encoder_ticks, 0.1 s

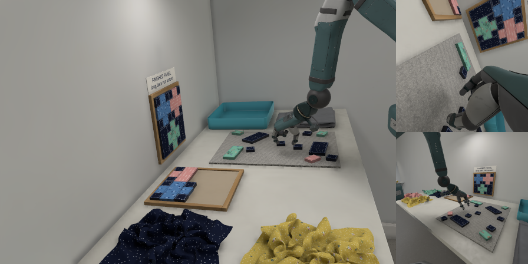R joints 50 39 132 -36 -37, 359 -374 54, -13 -41 -90, 93 -37 4, 27, tips 15 18 124, 15 76 125, 6 44 74. Torso joints 664. Base. Camera 685 837 518, 0 -95 -30, -99 3 -10
2621,2490,3547,1633,1629,27,15,18,124,15,76,125,6,44,74,664,0,0,2048

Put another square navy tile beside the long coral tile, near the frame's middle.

2676,2496,3557,1617,1578,27,15,17,124,15,76,125,6,44,74,664,0,0,2048
